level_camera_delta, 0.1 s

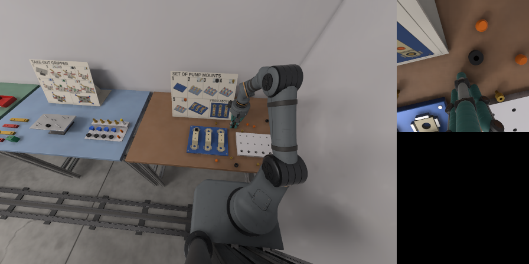R 236 715 535, 0 100 0, 91 0 42, 21. Base. Head 5 56. Camera 1586, 0 83 56, 100 0 0

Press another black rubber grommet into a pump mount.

R500493500500500500499 B500500500
